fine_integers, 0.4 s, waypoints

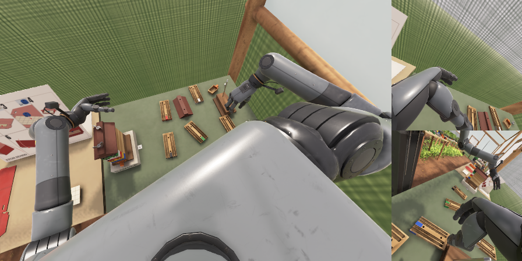R 294 -407 153, 0 0 -100, 21 98 0, 38, tips 17 20 124, 26 74 125, 6 74 125, -13 40 67. L 616 88 211, -9 -91 -39, -97 -2 25, 96, tips 17 13 122, 29 -106 123, 6 -107 125, -18 -107 121. Base. Camera 100 -34 692, 35 -24 -91, -57 -83 0
29448,-40699,15336,3343,31225,56,3792,1702,1995,12387,2603,7435,12469,560,7439,12483,-1310,4017,6657,61598,8778,21146,15866,-13156,7655,9600,1684,1264,12196,2906,-10596,12350,560,-10688,12460,-1799,-10703,12099,0,0,0

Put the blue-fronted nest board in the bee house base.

26376,-38894,4869,2652,31290,25,7078,1702,295,12387,2803,9035,12469,560,9039,12483,-1348,4014,6621,61602,8775,21141,15863,-13153,7654,9600,1683,1261,12196,2905,-10594,12350,560,-10686,12460,-1799,-10705,12098,0,0,-2
